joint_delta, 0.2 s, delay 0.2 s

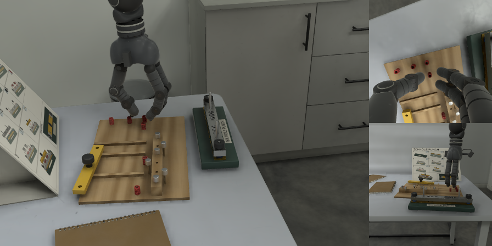R joints 107 12 -118 78 -71 25 -25, 870 -7 58, -7 0 -100, -100 0 7, 23, tips 0 -24 176, 15 22 178, -15 22 178. Torso joints 451. Camera 504 907 553, 25 -84 -48, -96 -26 -3

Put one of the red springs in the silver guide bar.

R499502500501502498500499t500500500i500500500m500501500
